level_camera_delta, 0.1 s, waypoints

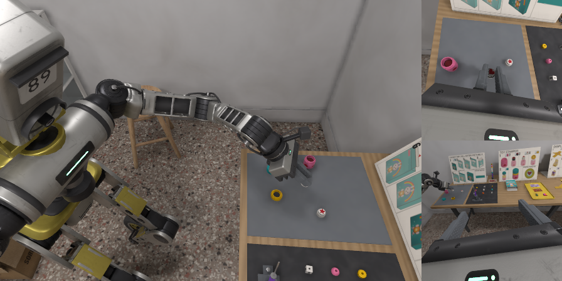R -324 405 19, 96 29 -2, 2 -13 -99, 110. L 225 620 404, 67 71 -22, -31 0 -95, 16. Base. Camera 691, -4 74 67, 100 6 0

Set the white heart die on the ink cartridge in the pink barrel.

R500500499 L518499530500488500496 B500500500
